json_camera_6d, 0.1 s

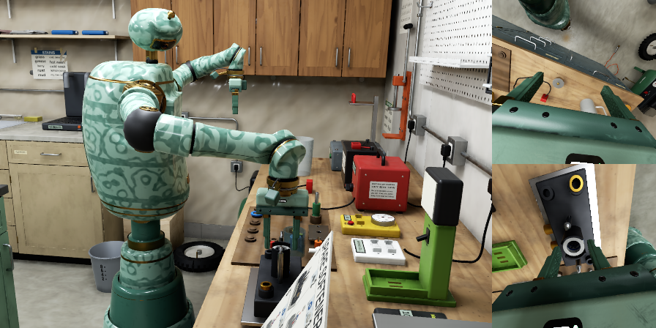R 78 176 1024, -1 97 24, -100 -3 9, 50. L -44 -218 1831, -1 97 24, -4 -24 97, 110. Base. Camera 542, 1 -97 -24
{"right": {"position": [0.078, 0.176, 1.024], "rotation": [-0.095, 0.240, -0.966, -0.995, -0.032, 0.090], "gripper": 0.050}, "left": {"position": [-0.044, -0.218, 1.831], "rotation": [-0.999, -0.003, -0.044, -0.042, -0.243, 0.969], "gripper": 0.110}, "base": [0.000, 0.000, 0.000]}

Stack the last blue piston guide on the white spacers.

{"right": {"position": [0.078, 0.148, 1.027], "rotation": [-0.095, 0.240, -0.966, -0.995, -0.032, 0.090], "gripper": 0.050}, "left": {"position": [-0.044, -0.218, 1.831], "rotation": [-0.999, -0.002, -0.043, -0.041, -0.243, 0.969], "gripper": 0.110}, "base": [0.000, 0.000, 0.000]}
